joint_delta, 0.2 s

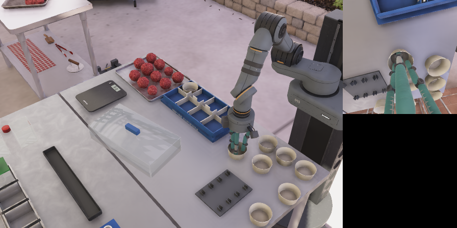R joints 74 -86 38 114 -8 33 63, 438 -80 32, -1 0 -100, -87 -50 0, 38. Torso joints 785. Base. Camera 1218 541 1092, -44 -60 -66, -78 62 -5

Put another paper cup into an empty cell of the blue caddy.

R493507466504490535491501
